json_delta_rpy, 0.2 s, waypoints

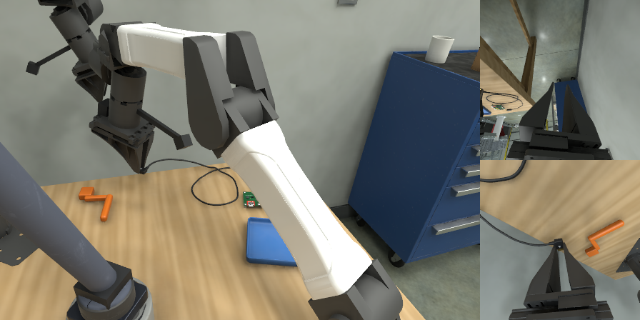R 280 147 50, 0 24 -97, -100 -3 0, 13. L 421 349 118, 31 -27 -91, 91 38 19, 23. Camera -188 -212 421, 81 25 -52, 33 -94 6

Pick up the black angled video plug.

{"right": {"position": {"x": 2.7, "y": -11.6, "z": 3.2}, "rotation": {"roll": -1.5, "pitch": 2.2, "yaw": -8.0}, "grip": 0.04}, "left": {"position": {"x": 0.1, "y": -0.2, "z": 0.0}}}
